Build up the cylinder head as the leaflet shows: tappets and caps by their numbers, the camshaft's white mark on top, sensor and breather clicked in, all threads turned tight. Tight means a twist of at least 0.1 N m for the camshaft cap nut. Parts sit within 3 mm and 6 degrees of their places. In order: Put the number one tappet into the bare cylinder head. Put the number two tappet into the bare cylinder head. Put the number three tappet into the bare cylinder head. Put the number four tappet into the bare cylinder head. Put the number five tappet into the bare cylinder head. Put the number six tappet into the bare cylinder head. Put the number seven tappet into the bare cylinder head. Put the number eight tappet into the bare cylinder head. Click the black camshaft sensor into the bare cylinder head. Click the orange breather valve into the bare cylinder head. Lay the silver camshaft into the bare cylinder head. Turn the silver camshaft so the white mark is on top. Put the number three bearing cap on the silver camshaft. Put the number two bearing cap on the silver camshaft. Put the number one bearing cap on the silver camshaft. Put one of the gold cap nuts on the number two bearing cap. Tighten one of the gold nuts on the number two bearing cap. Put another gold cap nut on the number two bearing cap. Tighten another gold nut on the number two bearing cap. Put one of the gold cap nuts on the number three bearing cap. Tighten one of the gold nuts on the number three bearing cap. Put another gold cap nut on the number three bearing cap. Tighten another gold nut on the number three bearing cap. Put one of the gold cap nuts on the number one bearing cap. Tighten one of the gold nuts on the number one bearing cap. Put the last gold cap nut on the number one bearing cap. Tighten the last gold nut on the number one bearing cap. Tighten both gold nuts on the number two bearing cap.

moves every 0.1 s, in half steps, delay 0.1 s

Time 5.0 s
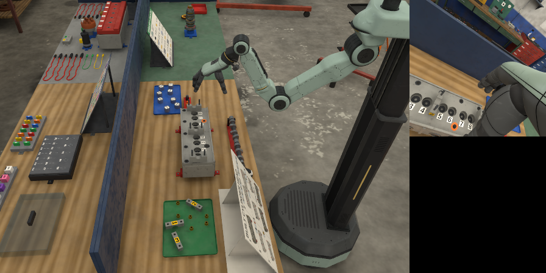C542 R507724581500600500401500513115t519487648i527625649m505626650r484626645e589735581

hold
Rm500498500
Ri497500500m500477498r500488501
Ri495500500m501448482r500451492
Ri493500499m502435455r502429465
Rm502451449r503438437
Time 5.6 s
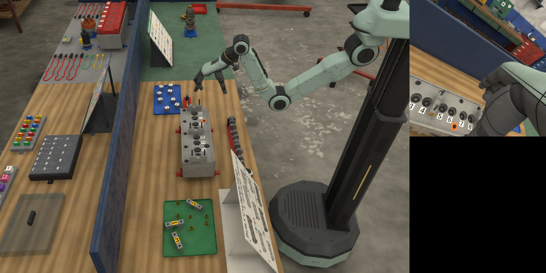C542 R507724581500600500401500513100t519487648i524625649m506588641r483595644e589735581

Rm502478462r503470443
Rm501495484
Rm501498492r500500491
Ri499500500m500499494r500500498
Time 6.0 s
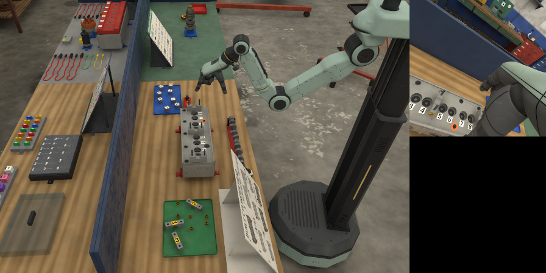C542 R507724581500600500401500513081t520487647i520621650m508553595r486549581e589735581

R511500494499496503500t500503501i500497500
R527502481497488508500t500507501i500494500m500500498
R551504466494478513500t500510501i500491500
R575506450490468519500t500511501i500490500
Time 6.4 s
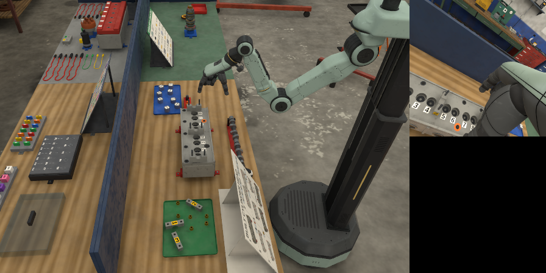C542 R511724578496600498400496507073t520492649i520615650m508552589r486549580e592738581

R588508443487460522500t500511500i500490500
R591508442485458523500t500511500i500489500
R591508440482458520500t500510500i500489500
R589510441481456518500t500510500i500489500
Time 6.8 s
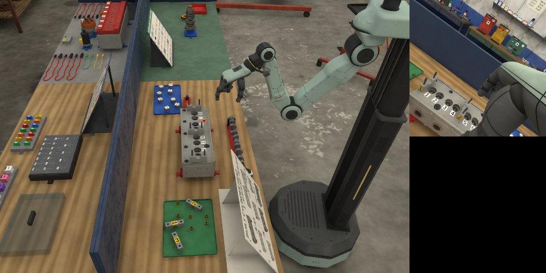C542 R529726565481597486405478479053t520505649i520602650m508552589r486549580e607751582

R588510443480456516500t500510500i500496500
R587510441478456515500t500509500i500496500
R583508443477456513500t500504499i500493499m500500499r500500499
R580508446477456513500t501517497i502477496m500500497r500500496
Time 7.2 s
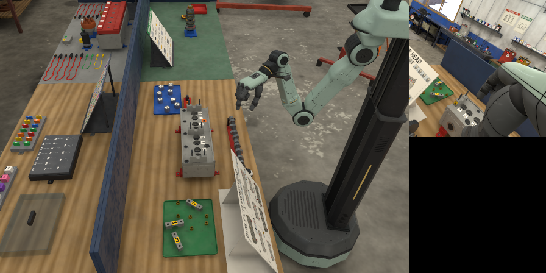C542 R549727552476591465420462454038t520517649i520595650m508552589r486549580e625761584

R567508455480462510500t499500500i499500500m500500501r501500500
R547508467485474506500t500504500i500501500m500500501r500500501
R525504482490484502500t499494501i498513502
R508502493i500505500
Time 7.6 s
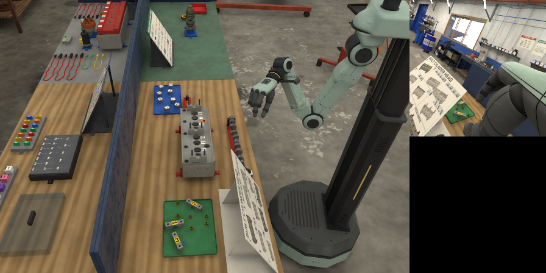C542 R562729543480584450435450442029t520522648i520588649m508552589r487549580e638766584

hold
R500500500i500501500
hold
B500500497
B500500489
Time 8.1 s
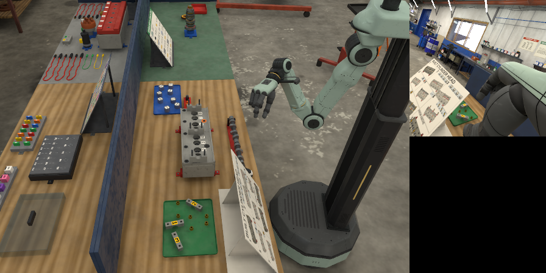C542 R562729542482584448436450442034t519520648i520593650m508552589r486549580e639766584

B500500477
B500500466
B500500458
R499500503 B500500450
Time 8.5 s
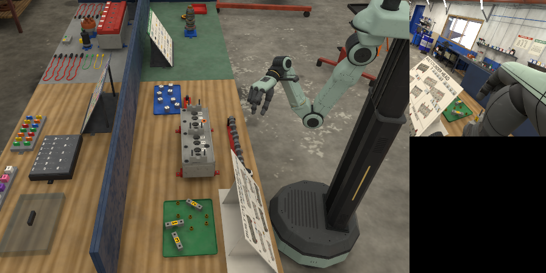C542 R560729550478584450432450446034t519519648i519593650m508552589r486549580e639766587

B500500444
B500500440
B500500439
B500500439
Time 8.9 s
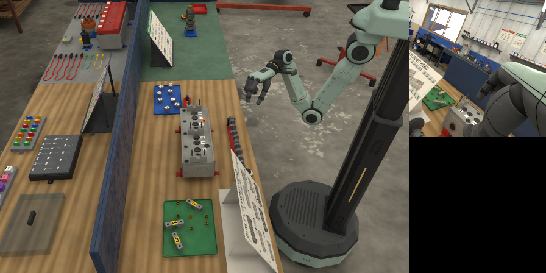C542 R557729571470584454424450458034t519519648i519593650m508552589r486549580e642766595

B500500441
B500500445
B500500451
B500500459
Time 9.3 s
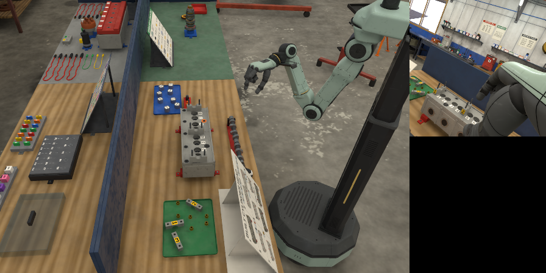C542 R558729595462584460418450472034t519519648i519593650m508552589r486549580e646766603

B500500469
B500500479
R499500498 B500500490
R500500496 B504500498
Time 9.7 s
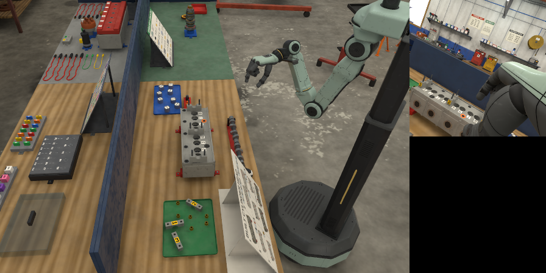C542 R561729608459583464416450481034t519519648i519593650m508552589r486549580e648766607

B512500501
B522500501
B532500501
R494502507 B540500501
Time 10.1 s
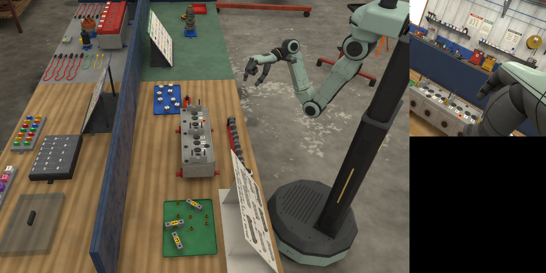C542 R558728610458584464416450481034t519519648i519593650m508552589r486549580e645766609

B547500500
B553500500
B557500501
B558500501
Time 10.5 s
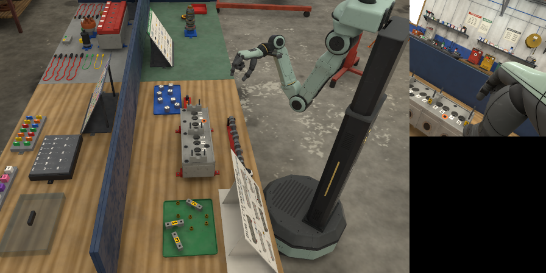C542 R541728623458584464416450481034t519519648i519593650m508552589r486549580e628766622

B557500501
B555500501
B551500500
B545500500
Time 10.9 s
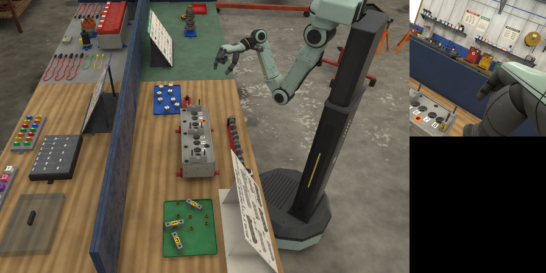C542 R520729638459584464416450481034t519519648i519593650m508552589r486549580e608766637

B537500500
B528500501
B518500500
hold
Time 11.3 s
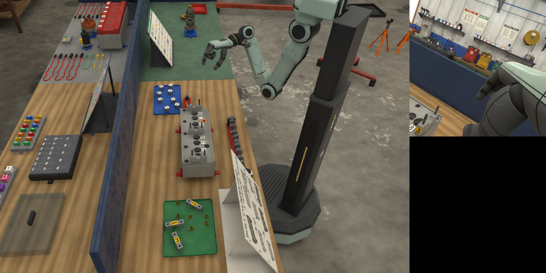C542 R507729648459584464416450481034t519519648i519593650m508552589r486549580e594766647

hold
hold
hold
hold
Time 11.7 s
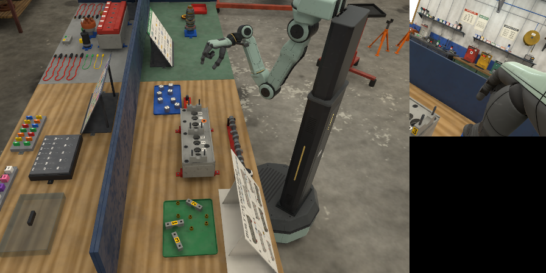C542 R506728649459584464416450481034t519519648i519593650m508552589r486549580e593766648

R485512512503510497500
R472524521507520495500
R454536530508532493500
R439546542511542489500
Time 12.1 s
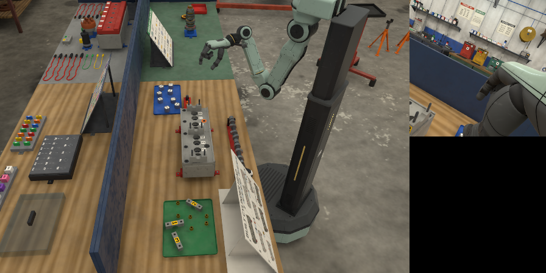C542 R503731651458585469413452486034t519519648i519593650m508552589r486549580e593766647

R432552547513546489500
R429554549512546487500
R429556550511546485500
R427556551511548485500
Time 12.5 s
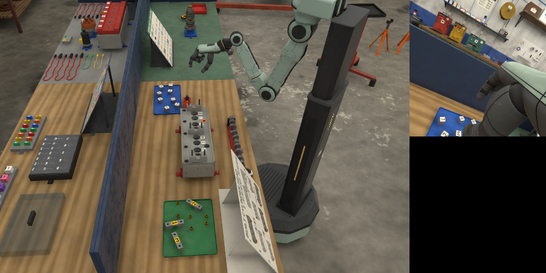C542 R488742662460591489409461511034t519519648i519593650m508552589r486549580e591766643

R426556552511550485500
R424556553511548483500
R432548547510542486500
R450536536507532489500
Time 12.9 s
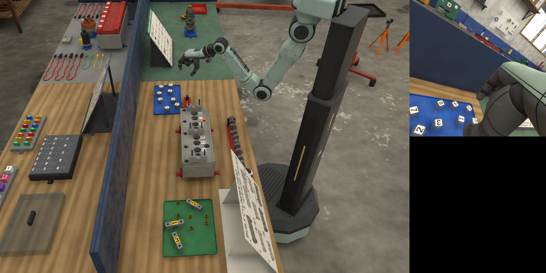C542 R473755674472596508413471541034t519519648i519593650m508552589r486549580e581763641

R471520520504518494500
R489506506502508499500
hold
hold
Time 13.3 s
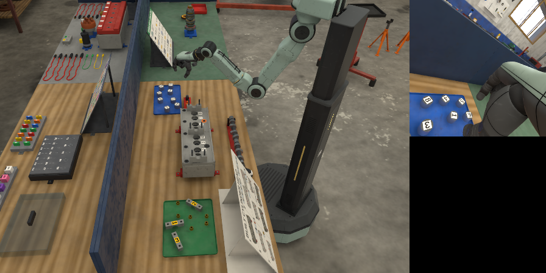C542 R466761679479597514419475553034t519519648i519593650m508552589r486549580e574761641

R499502503500498500500
R491514510499494498500
R483530517498486494500
R470550528494476489500
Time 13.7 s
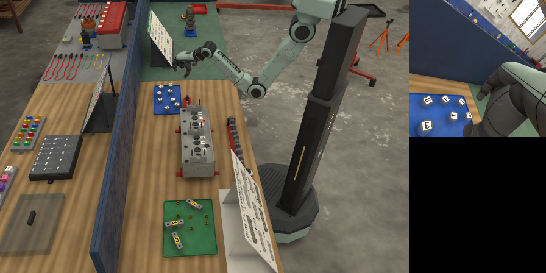C542 R465762680479597513418475552034t519519648i519593650m508552589r486549580e574761642

R459566539492468486500
R454572541492466486500
R455572540492466486500
R460566536495468487500
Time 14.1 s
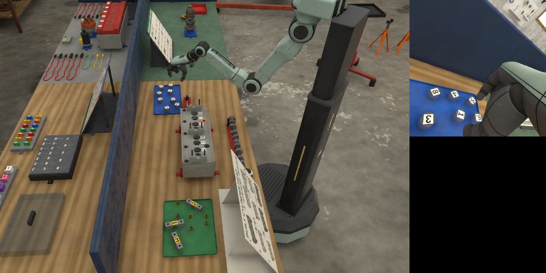C542 R457775687487599505407486534034t519519648i519593650m508552589r486549580e568757649

R463558531498472488500
R466552528498474490500
R471544524499478492500
R479534519500484494500
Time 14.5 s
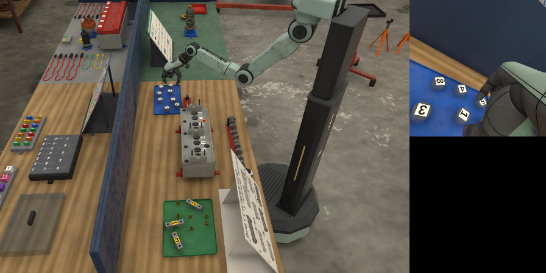C542 R449789694497600500401497512034t519519648i519593650m508552589r486549580e558748658

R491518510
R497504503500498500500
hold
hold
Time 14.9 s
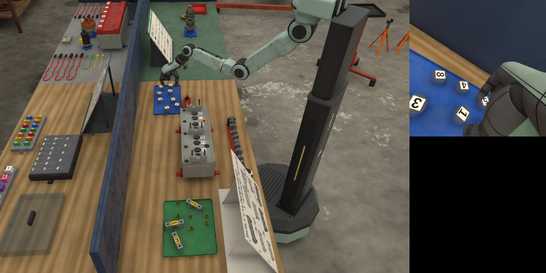C542 R446794696500600500400500505034t519519648i519593650m508552589r486549580e553743662

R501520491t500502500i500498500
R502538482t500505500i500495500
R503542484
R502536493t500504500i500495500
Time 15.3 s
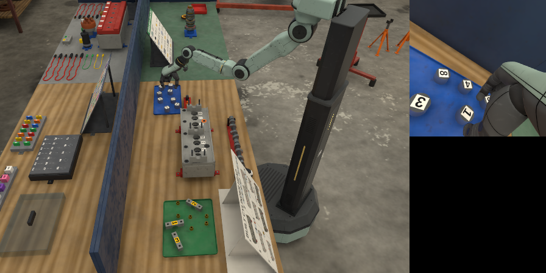C542 R447797695500600500400500505032t519521648i519591650m508552589r486549580e554744660

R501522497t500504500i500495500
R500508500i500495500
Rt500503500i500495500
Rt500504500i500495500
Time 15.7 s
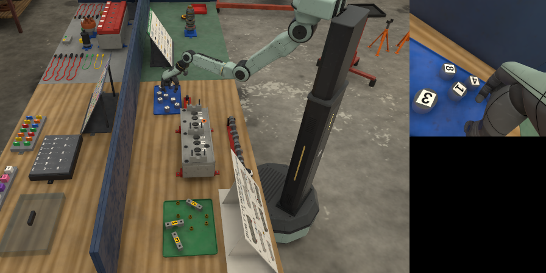C542 R447803694500600500400500505024t519526649i520585650m508552589r486549580e555745660

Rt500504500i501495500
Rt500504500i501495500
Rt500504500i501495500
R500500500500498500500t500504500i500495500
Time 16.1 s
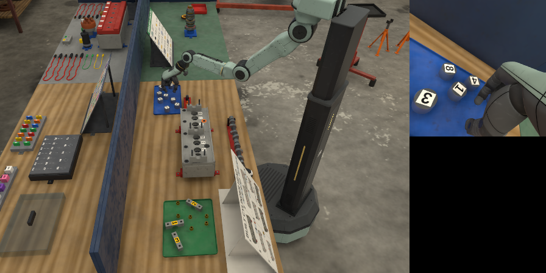C542 R447803694500600500400500505017t520530649i521580650m508552589r486549580e555745660

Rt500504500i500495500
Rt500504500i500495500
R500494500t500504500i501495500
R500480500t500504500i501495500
